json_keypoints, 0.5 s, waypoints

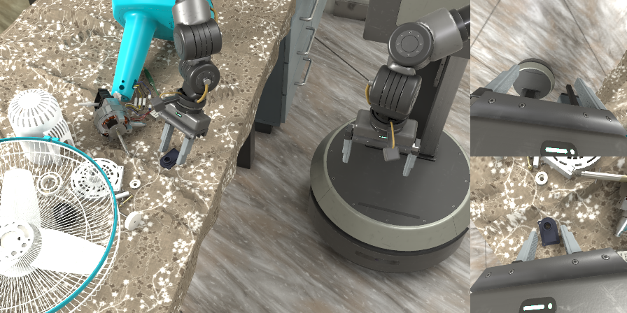R 524 -530 18, 45 -21 -87, -42 -91 0, 46. L 521 -83 143, 0 0 -100, 0 -100 0, 110. Camera 1344 -108 1160, -59 -19 -79, -29 96 -2
{"right": {"points": [469.8, -505.0, 122.5, 537.7, -499.9, 18.3, 509.9, -559.7, 18.2]}, "left": {"points": [521.2, -83.1, 263.4, 521.0, -148.0, 143.3, 521.1, -18.0, 143.4]}}

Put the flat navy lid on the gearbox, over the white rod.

{"right": {"points": [428.9, -486.0, 89.5, 535.1, -499.0, 25.9, 507.3, -558.8, 25.8]}, "left": {"points": [520.9, -83.3, 263.5, 520.7, -148.1, 143.4, 520.8, -18.1, 143.5]}}
